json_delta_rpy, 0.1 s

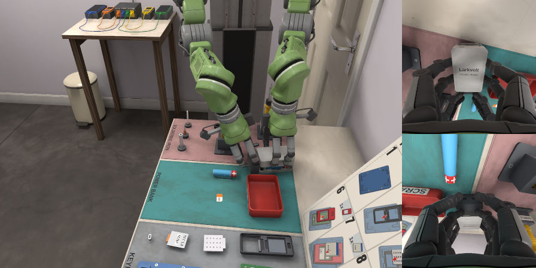R 589 5 863, -4 36 -93, -99 -14 -1, 20, tips 18 -18 147, 18 18 146, -18 18 146, -18 -17 147. L 578 84 866, 0 0 -100, 99 13 0, 51, tips 19 34 146, 18 -34 146, -18 -34 146, -18 34 146. Base. Camera 1243 -68 1440, -79 -7 -61, -6 100 -3

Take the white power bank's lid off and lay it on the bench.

{"right": {"position": {"x": 0.2, "y": 0.0, "z": 4.3}, "grip": 0.16}, "left": {"position": {"x": -0.4, "y": 2.5, "z": 8.1}, "grip": 0.29}}
